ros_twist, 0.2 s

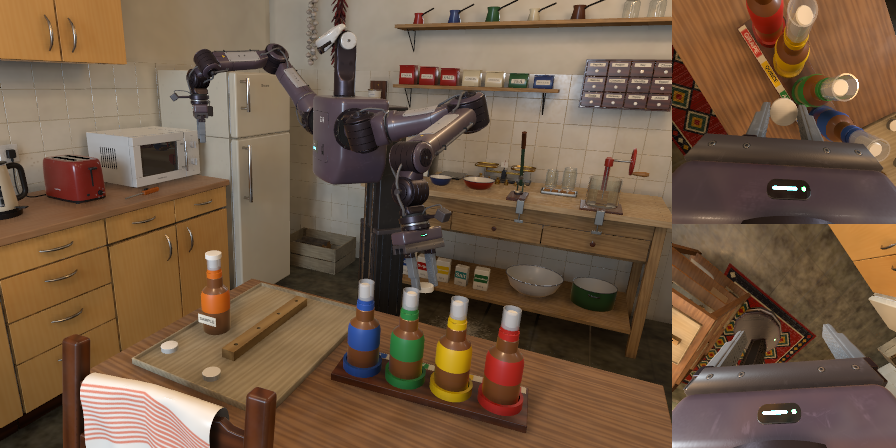R 488 -337 424, 0 0 -100, 0 -100 0, 110. L 92 657 214, -7 35 -93, 98 19 0, 39. Base. Camera 613 1502 646, -33 -90 -29, -94 33 3

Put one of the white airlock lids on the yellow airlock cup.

right_twist: {linear: {x: 0.000, y: 0.000, z: 0.000}, angular: {x: 0.00, y: 0.00, z: 0.00}}
right_gripper: {position: 0.110}
left_twist: {linear: {x: -0.030, y: 0.169, z: 0.105}, angular: {x: 0.10, y: 0.03, z: -0.31}}
left_gripper: {position: 0.030}
cmd_vel: {linear: {x: 0.000, y: 0.000}, angular: {z: 0.00}}
